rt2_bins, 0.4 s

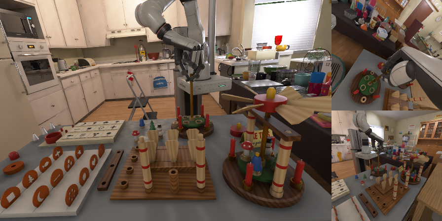R 485 -226 247, 2 6 -100, 41 91 6, 0, tips 22 55 176, 34 76 178, 9 74 177, -14 61 79, -31 59 72. Base. Camera 1154 -481 371, -92 19 -35, 23 97 -8

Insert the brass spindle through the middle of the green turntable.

0 128 128 120 128 128 128 255 128 128 128 128 128 128 128 128 128 128 128 128 128 128 128 128 128 128
